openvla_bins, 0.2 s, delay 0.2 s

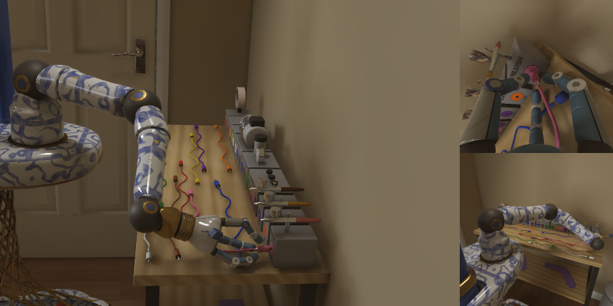R 52 213 1224, 92 31 23, -37 88 30, 26, tips 0 -21 147, 18 11 147, -18 11 147. Base. Camera 660, 6 -93 -35

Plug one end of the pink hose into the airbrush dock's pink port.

128 128 128 128 128 128 20 128 131 128 125 127 128 130 127 128 128 128 128
